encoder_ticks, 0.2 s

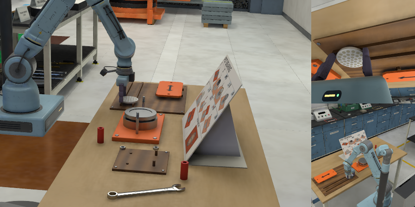R joints -9 28 6 123 -14 34 11, 466 98 28, 1 0 -100, 0 100 0, 71. Torso joints 459. Base. Camera 743 -1928 641, -7 95 -30, 100 8 4
1944,2367,2113,3444,1883,2434,2169,71,459,0,0,2048

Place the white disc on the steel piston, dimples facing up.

1944,2366,2113,3444,1884,2434,2169,65,459,0,0,2048
